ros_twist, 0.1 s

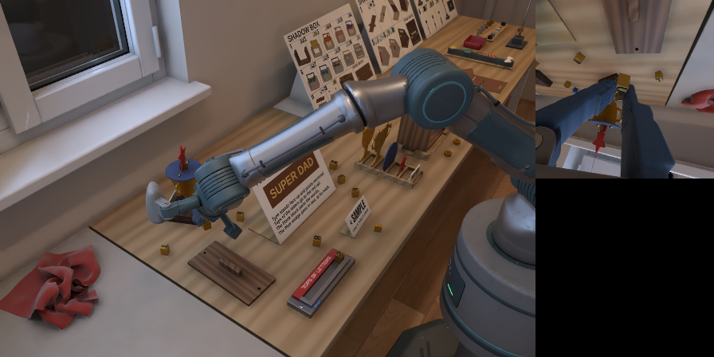R 757 130 106, 38 -48 -79, 79 62 0, 15. Base. Camera 471 855 785, 15 -79 -60, -98 -18 -1

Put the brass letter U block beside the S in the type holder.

twist: {linear: {x: -0.272, y: 0.002, z: 0.023}, angular: {x: 0.06, y: 0.02, z: -1.01}}
gripper: {position: 0.000}
cmd_vel: {linear: {x: 0.000, y: 0.000}, angular: {z: 0.00}}
